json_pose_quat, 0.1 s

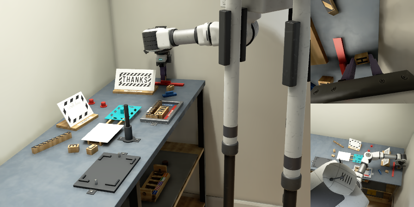R 838 -26 23, 0 0 -100, 74 -67 0, 35. Base. Camera -885 1020 681, 81 -46 -37, -52 -85 -6
{"arm": {"position": [0.838, -0.026, 0.023], "rotation": [0.001, -0.914, -0.406, 0.000], "gripper": 0.035}, "base": [0.000, 0.000, 0.000]}

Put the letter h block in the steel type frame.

{"arm": {"position": [0.838, -0.026, 0.028], "gripper": 0.023}}
